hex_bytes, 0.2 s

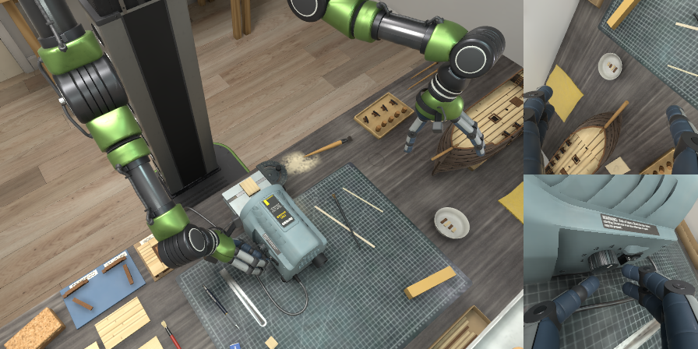R -6 890 297, 79 60 -10, 33 -56 -76, 25, tips 0 -22 145, 12 21 147, -12 20 147. L 408 682 489, 37 88 -29, -84 45 31, 126, tips 0 75 145, 12 -74 147, -12 -74 147. Base. Camera 934, 0 85 52, 100 0 0

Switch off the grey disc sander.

7C1821775800800800CC48008008008008008008008008007F57FC805800800800000800800800800800800800800800800800800
